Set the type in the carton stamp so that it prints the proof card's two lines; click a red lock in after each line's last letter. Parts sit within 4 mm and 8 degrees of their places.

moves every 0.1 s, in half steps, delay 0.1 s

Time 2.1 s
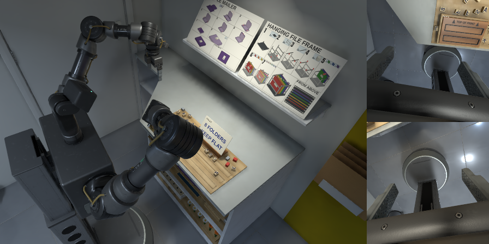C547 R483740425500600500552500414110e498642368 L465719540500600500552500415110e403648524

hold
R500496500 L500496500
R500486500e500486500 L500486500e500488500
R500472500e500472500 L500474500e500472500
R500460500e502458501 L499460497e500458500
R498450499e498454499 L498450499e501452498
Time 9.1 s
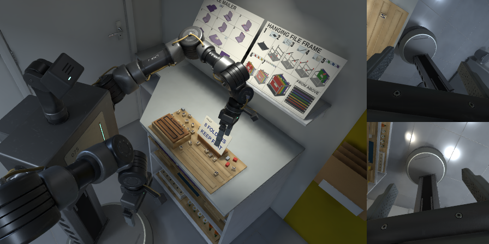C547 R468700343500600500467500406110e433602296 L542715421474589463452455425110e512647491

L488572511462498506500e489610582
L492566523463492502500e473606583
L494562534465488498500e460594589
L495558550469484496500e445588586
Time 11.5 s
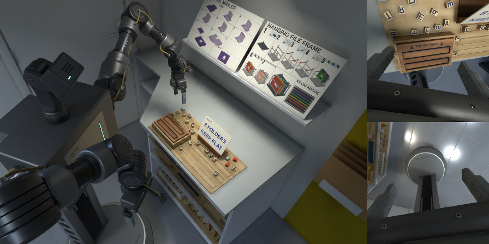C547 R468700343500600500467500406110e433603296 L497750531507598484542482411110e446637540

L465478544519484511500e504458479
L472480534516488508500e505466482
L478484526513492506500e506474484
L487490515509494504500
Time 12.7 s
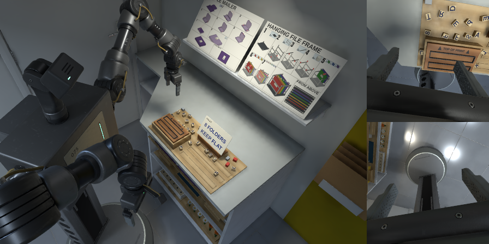C547 R468700343500600500467500406110e433603296 L489750541500600500554500416080e449633538

L500624500500500500460
L500630500500500500467
L500624500
L497620498
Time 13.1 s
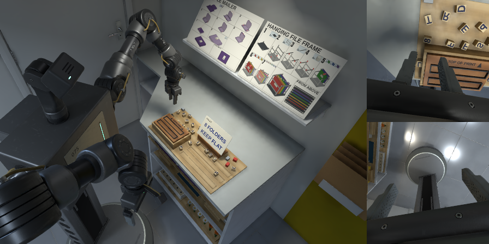C547 R468700344500600500467500406110e433603296 L489776541499600499554500416032e456653544

L498602499
L501580498
L500550500
L500526500
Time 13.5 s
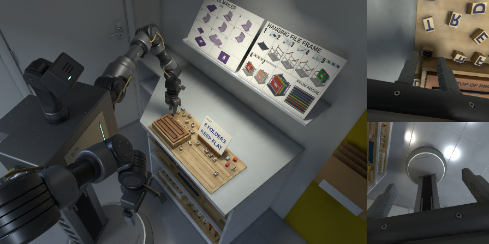C547 R468700343500600500467500406110e433603296 L489793541499600499554500416032e460668545

L500508500
hold
hold
hold
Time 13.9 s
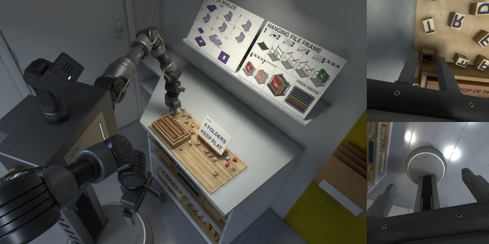C547 R468700343500600500467500406110e433603296 L489794541500600500554500416032e461669545

hold
L500514500
L499530502
L499536502
L502528501
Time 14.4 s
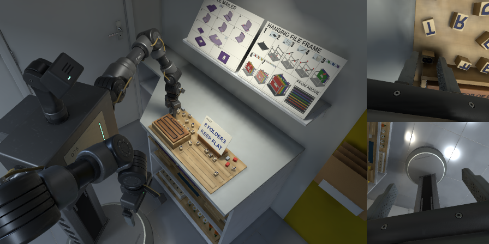C547 R468700343500600500467500406110e433603296 L489798541500600500554500416032e461673544

L500516500
L498508499500500500484
hold
hold
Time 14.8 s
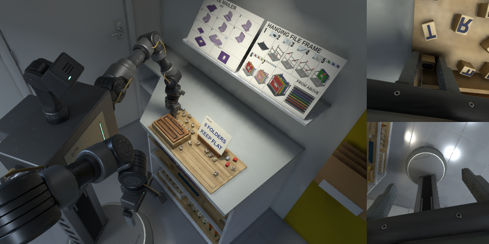C547 R468700343500600500467500406110e433603296 L489801541500600500554500416021e462675544

hold
L500496500
L500484500500500500495
L501464498
L501428496
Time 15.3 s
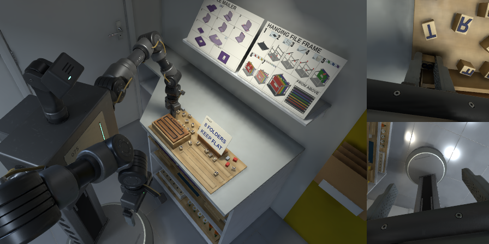C547 R468700343500600500467500406110e433603296 L489799541500600500554500416021e461672544

L504400486500504500500
L512398460498518499500
L520422431496536499500
L525450416496560499500
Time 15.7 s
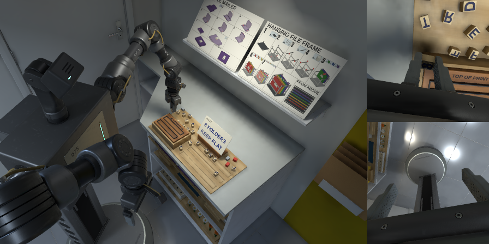C547 R468700343500600500467500406110e433603296 L491781536500600499548499412021e458658544

L526470414494576498500
L527482417491586499500
L525488420490588501500
L524494422492590502500
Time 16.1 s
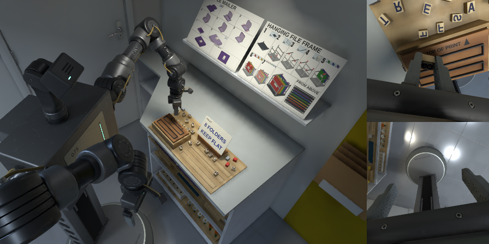C547 R468700343500600500467500406110e433603296 L496775519499600495497495400021e460661544

L522498421492592502500
L522502424493590503500
L522506431495582504500
L518518440495564504500
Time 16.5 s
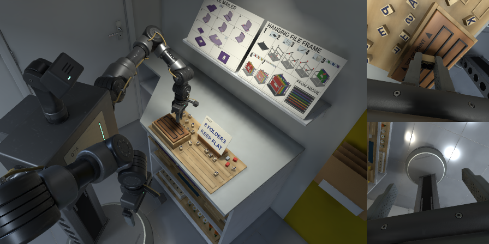C547 R468700343500600500467500406110e433603296 L500775504493599492440489421021e466677543

L514526454498540503500
L506526473499520502500
L502518489
hold
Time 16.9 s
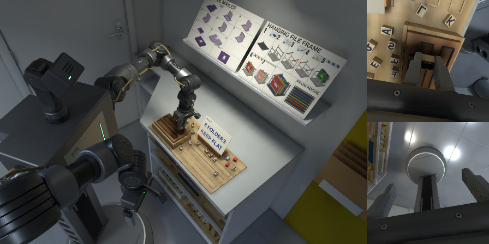C547 R468700343500600500467500406110e433603296 L502779496489599492422487439021e469689540

hold
L500500500
hold
hold
L501516498
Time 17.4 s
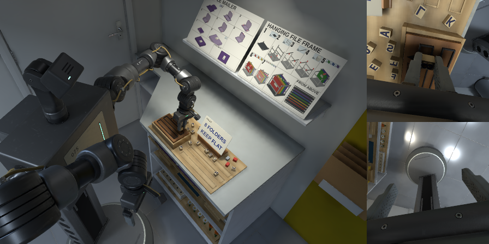C547 R468700343500600500467500406110e433603296 L502780496489599492422487439021e469689540

L501530496500498500500
L501530496
L501518498
L504508501
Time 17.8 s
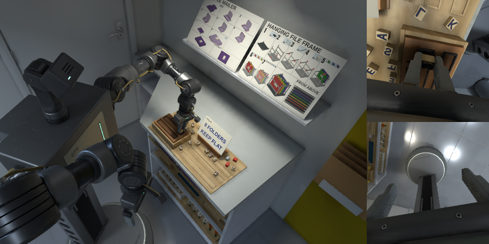C547 R468700343500600500467500406110e433603296 L503785495489599492422487439021e470693539

L504506501501500498500
L504504498507500493500
L502504497512500486500
L501506496513500485500
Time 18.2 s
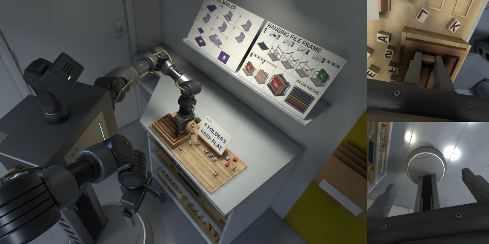C547 R468700343500600500467500406110e433603296 L503786495492600495422491438021e470694539

L499506497509500487500
hold
L498500499
L498500499500500500500
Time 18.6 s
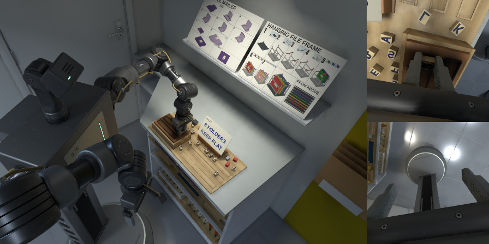C547 R468700343500600500467500406110e433603296 L503787495500600500421500438021e470694539

hold
hold
L500500500500500500510
hold
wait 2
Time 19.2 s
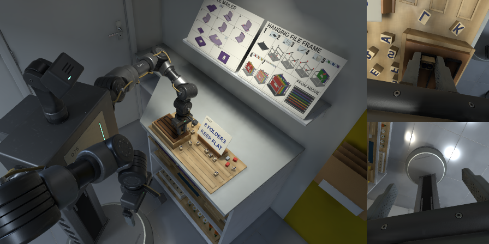C547 R468700343500600500467500406110e433603296 L503787495500600500421500438031e470694539

L500490500
L500476500
L500458486500512500500
L497448457500534500497
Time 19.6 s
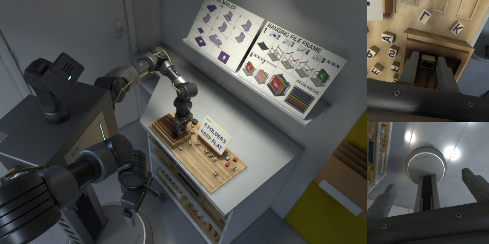C547 R468700343500600500467500406110e433603296 L503784495500600500421500438031e470692539

L498470431500552500500e539534471
L499520415502560501500e558556452
L500562421502550501500e556562449
L501578448500530500500e536548461
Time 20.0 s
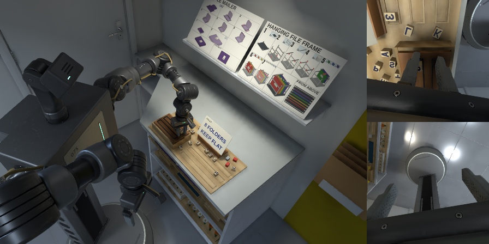C547 R468700343500600500467500406110e433603296 L503782481500600500405500469028e479701532

L498566477500512500500e519524479
L497542493e508508491
L498516499500500500497e504500498
L498504499500500500497
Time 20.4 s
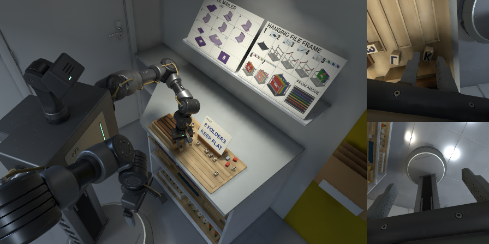C547 R468700343500600500467500406110e433602296 L503793476500600501403500477028e482704528

L500500500
hold
hold
L500500500
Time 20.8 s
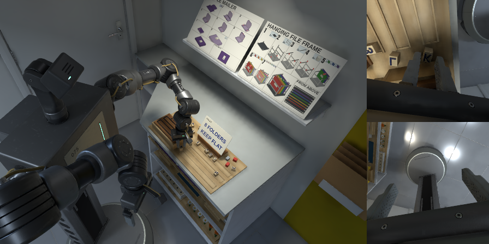C547 R468700343500600500467500406110e433603296 L503794476500600501403500477025e482704528

hold
hold
hold
L498516499
L497530501500498500500
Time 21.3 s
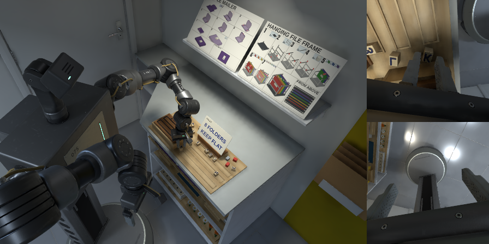C547 R468700343500600500467500406110e433603296 L503794476500600501403500477025e482705528

L497536501
L500528500
L500518500
L500508500500500500486
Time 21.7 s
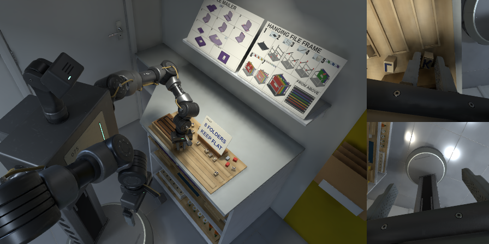C547 R468700343500600500467500406110e433603296 L503800476500600501403500476025e481708527

hold
hold
hold
L500496500
